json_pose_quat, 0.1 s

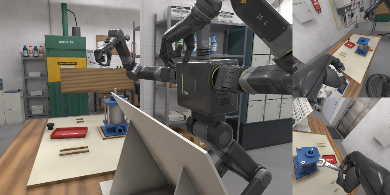R 456 -285 325, 8 7 -99, 81 57 11, 2, tips 17 34 106, 19 57 108, 7 44 64, -10 42 58, -22 41 53. L 359 327 345, -22 -30 -93, -82 58 0, 14, tips 15 -32 125, 24 -62 125, 6 -61 125, -10 -40 66, -21 -39 59. Base. Camera 668 845 343, -37 -91 -16, -93 38 1
{"right": {"position": [0.456, -0.285, 0.325], "rotation": [0.021, 0.459, 0.887, 0.050], "gripper": 0.002, "thumb": [0.017, 0.034, 0.106], "index": [0.019, 0.057, 0.108], "middle": [0.007, 0.044, 0.064], "ring": [-0.010, 0.042, 0.058], "little": [-0.022, 0.041, 0.053]}, "left": {"position": [0.359, 0.327, 0.345], "rotation": [0.169, 0.452, -0.872, 0.087], "gripper": 0.014, "thumb": [0.015, -0.032, 0.125], "index": [0.024, -0.062, 0.125], "middle": [0.006, -0.061, 0.125], "ring": [-0.010, -0.040, 0.066], "little": [-0.021, -0.039, 0.059]}, "base": [0.000, 0.000, 0.000]}

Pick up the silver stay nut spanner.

{"right": {"position": [0.456, -0.284, 0.325], "gripper": 0.000, "thumb": [0.018, 0.036, 0.104], "index": [0.019, 0.054, 0.107], "ring": [-0.011, 0.043, 0.057], "little": [-0.021, 0.041, 0.052]}, "left": {"position": [0.360, 0.329, 0.344], "rotation": [0.170, 0.452, -0.871, 0.089], "gripper": 0.015, "middle": [0.006, -0.062, 0.125]}, "base": [-0.003, -0.023, -0.010]}
